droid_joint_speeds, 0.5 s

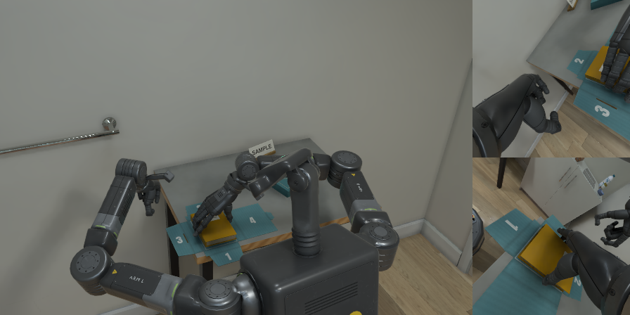R joints 106 26 -88 96 102 -60 -27, 508 19 24, 9 -6 -99, -4 100 -6, 96, tips 6 6 126, 25 136 105, 3 122 118, -13 120 114, -28 115 95. L joints 97 44 -66 86 84 -77 9, 615 195 74, -12 -2 -99, -83 55 9, 27, tips 16 -18 107, 16 -76 107, 6 -44 75, -10 -40 66, -21 -39 59. Torso joints 135. Base. Camera -581 545 1073, 74 -39 -55, -46 -89 3

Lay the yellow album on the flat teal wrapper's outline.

[-0.02, 0.00, -0.01, 0.00, -0.02, 0.01, -0.01, 0.03, 0.002, -0.007, 0.000, 0.000, 0.000, 0.000, 0.000, 0.004, -0.001, 0.000, 0.000, 0.000, 0.000, 0.000, 0.000, 0.00, 0.00, 0.00, 0.00, 0.00, 0.00, 0.00, 0.72, 0.000, 0.000, 0.000, 0.000, 0.000, 0.000, 0.000, 0.000, 0.000, 0.000, 0.000, 0.000, 0.000, 0.000, 0.000, 0.000, 0.000, 0.000, 0.000]
